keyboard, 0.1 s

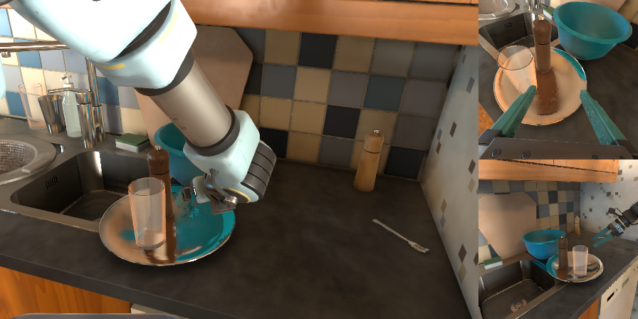R -51 366 574, -27 65 71, 92 -3 38, 80. Camera 504, 2 44 90, 100 -5 0

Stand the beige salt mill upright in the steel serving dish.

> d23 f3 w10 i2 e3
